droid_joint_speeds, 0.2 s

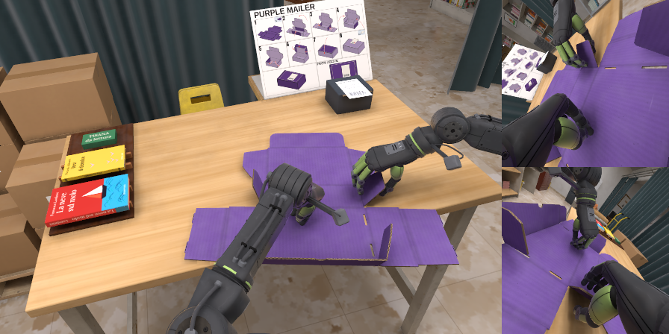R joints 83 24 -76 84 97 -55 -18, 527 41 833, 3 19 -98, 29 94 19, 38, tips 15 20 124, 21 73 125, 4 73 125, -13 74 122, -28 76 109. L joints 75 59 -66 108 78 -67 -5, 504 225 814, 13 15 -98, -65 76 3, 0, tips 9 -44 122, 19 -37 119, 5 -51 124, -12 -47 120, -28 -52 108. Torso joints 226. Base. Camera -29 443 1461, 75 -15 -64, -24 -97 -6

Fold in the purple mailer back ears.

[0.01, -0.04, 0.00, -0.02, -0.01, 0.00, 0.02, 0.68, 0.000, 0.000, 0.000, 0.000, -0.005, 0.000, 0.000, 0.000, 0.000, 0.000, -0.007, 0.000, 0.000, -0.005, 0.000, 0.00, 0.00, 0.00, 0.00, 0.00, 0.00, 0.00, 1.00, 0.000, 0.000, 0.000, 0.000, 0.000, 0.000, 0.000, 0.000, 0.000, 0.000, 0.000, 0.000, 0.000, 0.000, 0.000, 0.000, 0.000, 0.000, 0.00]
